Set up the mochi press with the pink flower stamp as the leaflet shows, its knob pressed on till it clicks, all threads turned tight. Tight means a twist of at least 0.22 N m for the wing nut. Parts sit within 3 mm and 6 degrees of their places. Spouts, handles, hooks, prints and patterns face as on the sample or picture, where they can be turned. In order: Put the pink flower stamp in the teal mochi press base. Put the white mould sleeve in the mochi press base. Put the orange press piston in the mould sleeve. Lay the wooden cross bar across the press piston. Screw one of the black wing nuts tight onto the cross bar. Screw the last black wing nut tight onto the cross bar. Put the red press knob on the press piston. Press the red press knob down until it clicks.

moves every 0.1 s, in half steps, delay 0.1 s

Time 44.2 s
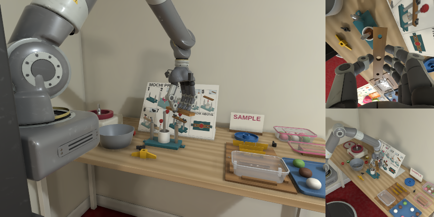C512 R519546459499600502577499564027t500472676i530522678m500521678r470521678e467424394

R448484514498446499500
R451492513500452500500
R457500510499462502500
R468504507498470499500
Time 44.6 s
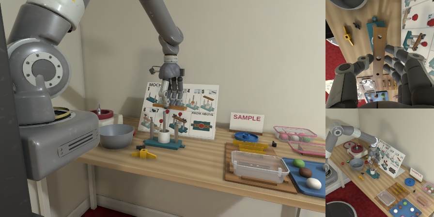C512 R508543462500600501546499589027t500472676i530522678m500521678r470521678e463421391

R476508505498478499500
R485510503500488500500
R494510503501494503500t500515495i500492497m500491497r500491497
hold
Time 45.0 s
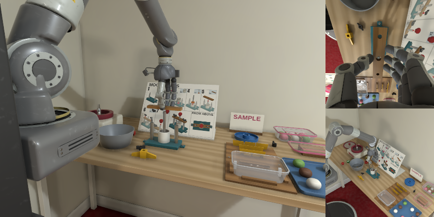C512 R503545463500600500533500595027t500472676i530522678m500521678r470521678e462421391

R500500500500500500500
hold
hold
R501502498504500498500
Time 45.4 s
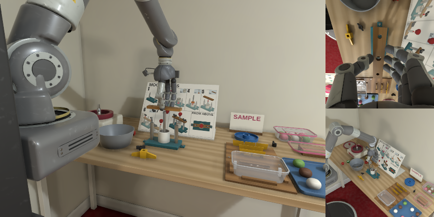C512 R503545463500600500532500595027t500471676i530521678m500521678r470521678e462421392

R500504496513498494500
R499506495516498493500
R499508497509500496500
R502512501
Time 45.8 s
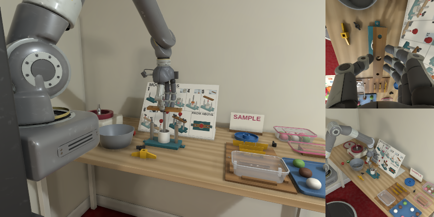C512 R503546463504600508531491595027t500471676i530521678m500521678r470521678e460419388

R502512501
R498510499
R498510499
R500512500
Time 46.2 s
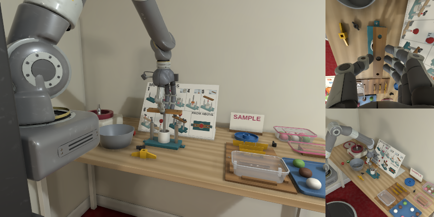C512 R503548463504600509531490595027t500471676i530521678m500521678r470521678e461420389

R500512500
R500510500
R498510499
R498512499
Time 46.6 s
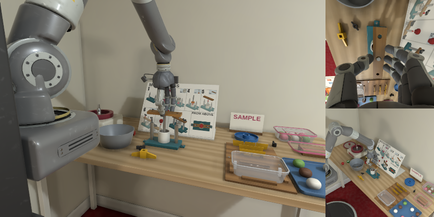C512 R503551463504600509531491595027t500471676i530521678m500521678r470521678e462421390

R500512500
R500510500
R499510502
R499510502
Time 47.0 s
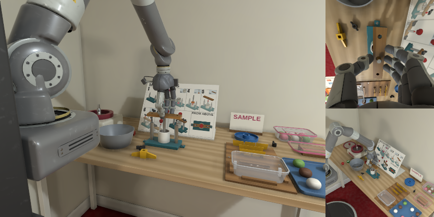C512 R503554463504600509531491595027t500471676i530521678m500521678r470521678e462421391

R500510500
R500510500
R500512500
R500514500
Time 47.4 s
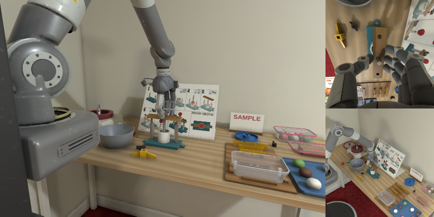C512 R503556463504600509531491595027t500471676i530521678m500521678r470521678e463422392

R500512500
R500508500
R500510500
R500512500
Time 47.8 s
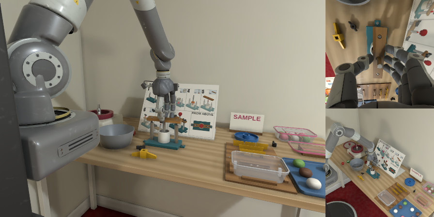C512 R503559463504600509531491595027t500471676i530521678m500521678r470521678e464423394

R500510500
R500510500
R500510500
R500508500
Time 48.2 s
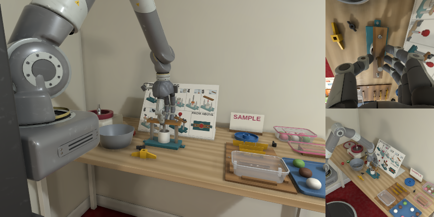C512 R503561463504600509531491595027t500471676i530521678m500521678r470521678e465424395

R500504500
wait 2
Rt500509498i500495499m500495499r500495499
R500498500t500502500i500499500m500499500r500499500
R500494500t500499500i500501500m500501500r500501500
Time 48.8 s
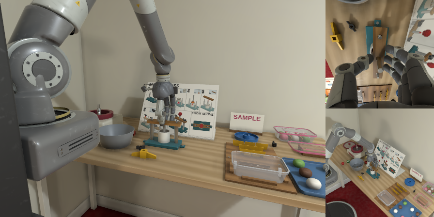C512 R503562463504600509531491595027t500471676i530522678m500521678r470521678e465424395

R500486500500502500500t500498500i500503500m500503500r500503500
R497472501500508500500t500497500i500504500m500504500r500504500
R493460500500516500500t500494500i500509500m500509500r500509500
R489452498502528501500i500509500m500509500r500510500
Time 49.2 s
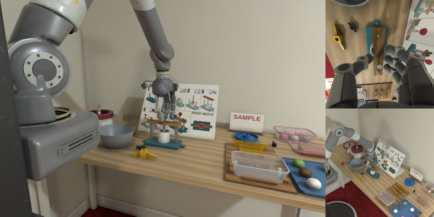C512 R503557463504600509535490593033t500469676i530525678m500525678r470525678e464423394

R487450499501540503500t500497500
R480458498501548503500i500504500m500504500r500504500
R479468497502554504500
R476478493502558504500
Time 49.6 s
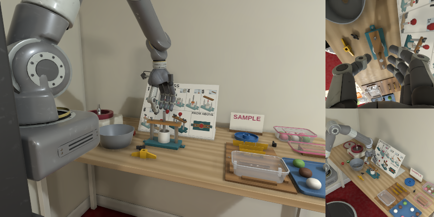C512 R499547463505599509563490577045t500465676i530533678m500533678r470533678e457419390

R477484489502560504500
R475492488502560504500
R475496488501558505500
R475502488501558505500
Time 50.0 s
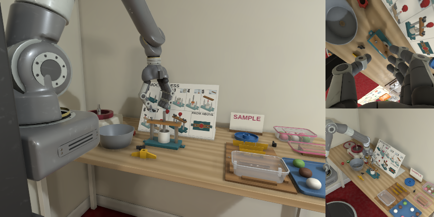C512 R493544460506599508591491540045t500465676i530533678m500533678r470533678e451416387

R476504486501558505500
R475508483500558504500
R477512484500558504500
R479516485501558505500
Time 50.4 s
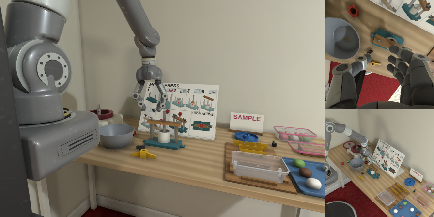C512 R488546457506600506600495496045t500465676i530533678m500533678r470533678e447415385

R482516487501558505500
R483520485500558504500
R484522484500558504500
R486524485500558504500
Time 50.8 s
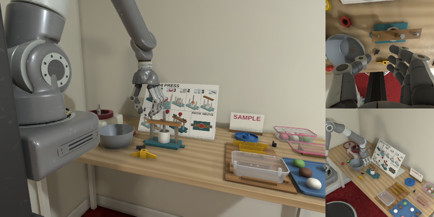C512 R484550454504600505588498453045t500465676i530533678m500533678r470533678e445415386

R486526485500560504500
R487528486500558504500e502506513
R488530484498558503500e504506514
R490536485498558503500e501510522
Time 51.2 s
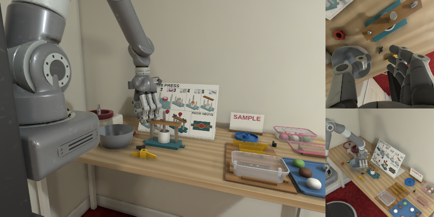C512 R481556450503600503559501419045t500465676i530533678m500533678r470533678e444416389

R489544487498554503500e499514530
R491548488498546503500e500516535
R493548492499536502500
R496540495500524500500
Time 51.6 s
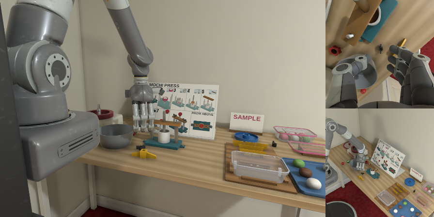C512 R479566447501600500523500403045t500465676i530533678m500533678r470533678e444419395

R498530496500512500500
R499514497500504500500
hold
hold
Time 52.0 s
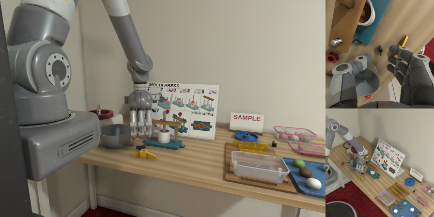C512 R478571447501600500515500401045t500465676i530533678m500533678r470533678e445421400

R500508500499500502500t500505500i500496500m500496500r500495500
R502518501495500504500i500495500m500495500
R502530501494500506500i500495500m500495500r500495500
R501542503494500506500t500504499i500499500m500498500r500499500
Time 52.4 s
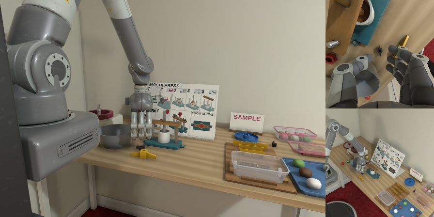C512 R479574447499600498515498401038t500468676i530530678m500530678r470529678e446423402

R500546500t500508498i500496499m500496499r500496499
R500546500498500503500t500501500i500499500m500499500r500499500
R501536498
R499526497
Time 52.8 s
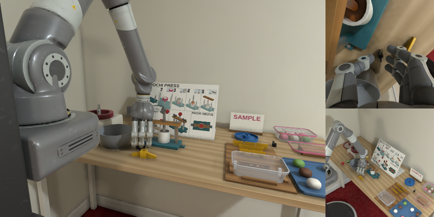C512 R478584447495600495515496401031t500473675i530527678m500527678r470527678e450429410

R498514499
R498508499
hold
hold
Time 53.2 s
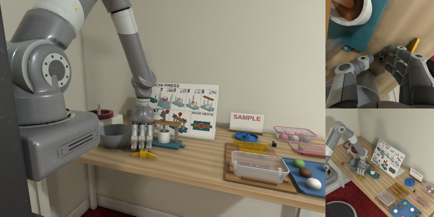C512 R478587447495600495515496401033t500471676i530528678m500527678r470527678e452431413

Rt500508500i500492500m500492500r500492500
Rt500512500i500488500m500488500r500488500
R501500498t500512500i500488500m500488500r500488500
Rt500502500i500499500m500499500r500499500
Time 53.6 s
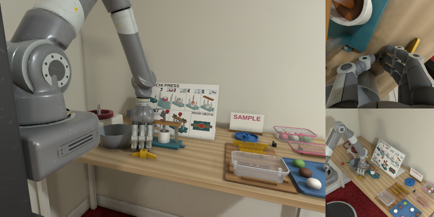C512 R478587447495600496515496401019t500477676i530520678m500520678r470520678e452431413

Rt500504498i500499499m500498499r500498499
Rt500507497i500498499m500496498r500498499
Rt500509496m500494498r500496498
Rt500508497i500496499m500494498r500496499
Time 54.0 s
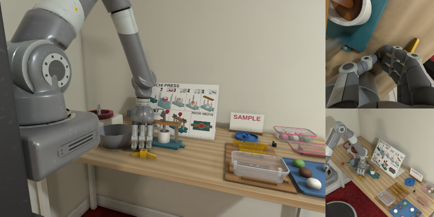C512 R478587447495600495515496401015t500481675i530517677m500519678r470516678e452431413

Rm500493498
hold
Rm500492498
Ri500499500r500499500
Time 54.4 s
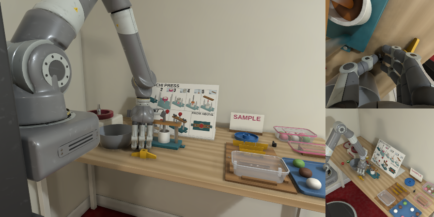C512 R478587447495600495515496401014t500483674i530514677m500520679r470513677e452431413

Rm500491497
hold
R500498500
R500492500
R500480500501496498500
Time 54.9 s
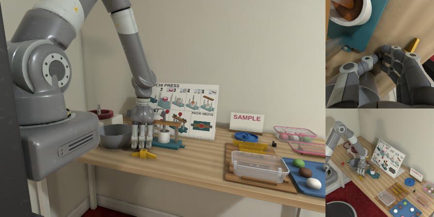C512 R478586447495600495515496401013t500483674i530513677m500520679r470513677e452431413

R500464500503492499500
R502452501505484499500
R503444502507472495500
R502444504508462493500
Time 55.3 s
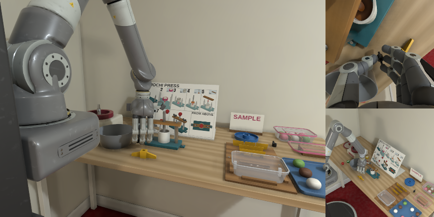C512 R479578447497600498524499403013t500483674i530513677m500520679r470512677e449426407

R501450505510454494500
R503458506511448493500
R504466505509446492500
R502468508508446491500
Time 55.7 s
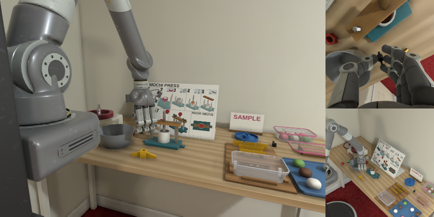C512 R479567448502600506558504419013t500483674i530513677m500520679r470512677e447419395

R501472510506446490500
R500474512504446489500
R502474513503446490500t500505499m500490497
R503476515502446489500
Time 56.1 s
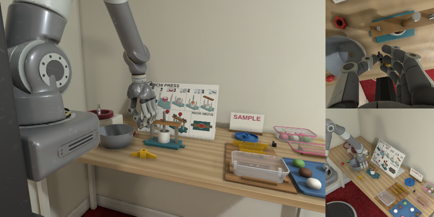C512 R480561451506599512586501450013t500483674i530513677m500520679r470512677e446416388

R503478515502446489500
R503478518501446491500
R505478519499444490500
R504480521497444489500
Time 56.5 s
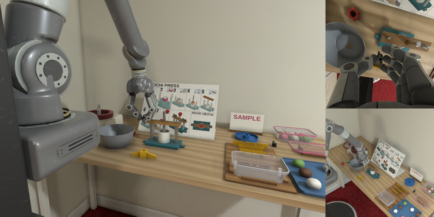C512 R481556455508598516599494490013t500483675i530513677m500519679r470512677e446415384

R506482522495444488500
R508482523494444490500
R508484523492446491500e516504505
R512484523491446492500
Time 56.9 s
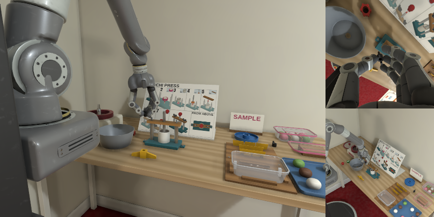C512 R482551459509598516593486533013t500483675i530513677m500519679r470512677e447415383

R515486522487446495500
R516490521486446496500
R518496520483448497500
R520504517485454498500
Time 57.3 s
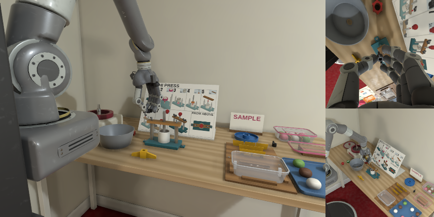C512 R485549464508599510571488569013t500483675i530513677m500519679r470512677e452416386

R518514513487462499500
R513518510488472500500t500506498i500499500m500490496r500499500
R508518507493482500500
R503514502497490501500
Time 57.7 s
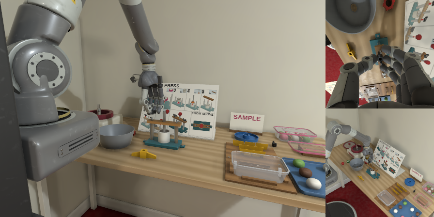C512 R489552467506600501550496586013t500483675i530513677m500519678r470512677e457420393

hold
hold
hold
hold
R499500502501500498500
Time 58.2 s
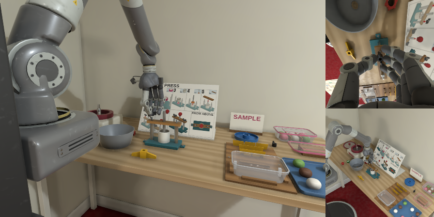C512 R489553467506600501548496588013t500482675i530512677m500519678r470512677e458421394

R497502501506500497500
R496506500509500496500
R498508499
R500512500
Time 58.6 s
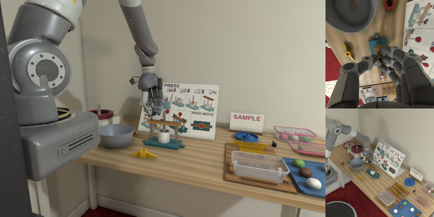C512 R488554467508600505547492588013t500482675i530512677m500519678r470512677e457421393

R500512500
R500512500
R500510500
R500508500
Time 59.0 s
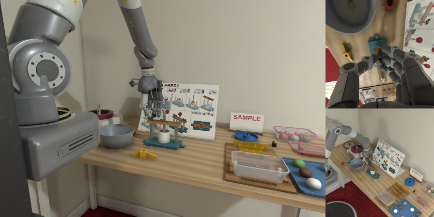C512 R488556467508600505547491588013t500482675i530512677m500519678r470512677e458421394

R500506500
hold
hold
R502500504499500502500t500504499m500493498
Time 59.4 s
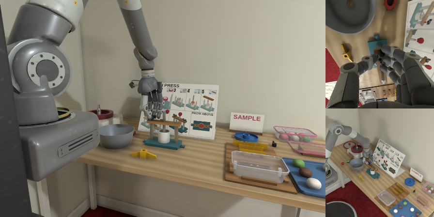C512 R488558467508600505547491588013t500482675i530512677m500518678r470512677e458422395

R506498506t500501500m500498500
R508498509498500503500t500499500i500501500m500501500r500501500
R511498513496500507500t500499499i500503500m500503500r500503500
R513498514494500510500t500499499i500504500m500505500r500504500
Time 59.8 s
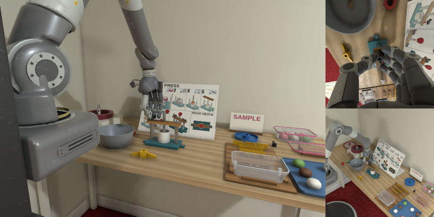C512 R489557467507600504548493588015t500479676i530512677m500518678r470512677e459422396

R511496518494500510500t500498499i500507500m500507500r500508500
R496498530t500492498i500514501m500512500r500515501
R483498546t500493498i500514501m500509500r500514501
R498500555t500496497r500511501
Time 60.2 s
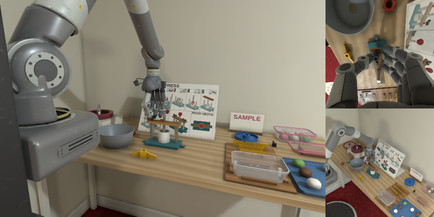C512 R489557471500600500548500588034t500468677i530519677m500525678r470519677e463425399

R529502549t500500498
R551500520
R558500488t500505499
R543500453t500503500
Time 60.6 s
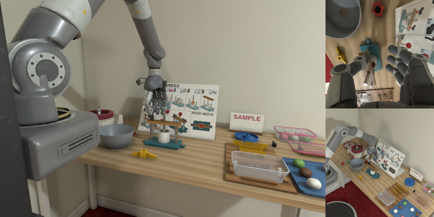C512 R492557480500600500548500588044t500464675i530530678m500531678r470530678e465430405

R512500440500498500500
R474502453t500499501
R450502475t500497502
R446502510
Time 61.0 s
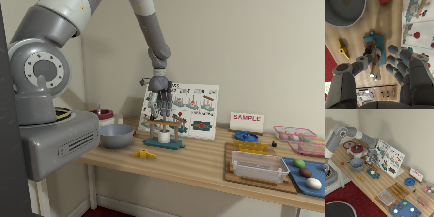C512 R496557471500600500548500588038t500470674i530530678m500531678r470530678e465426399

R457502542t500497502
R490502557t500499501
R525502552
R550500522t500503500
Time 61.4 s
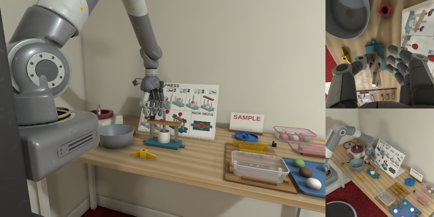C512 R488557476500600500548500588044t500464677i530530678m500531678r470530678e463428402

R559500490t500504499
R546500457t500503499
R515500442
R477500452
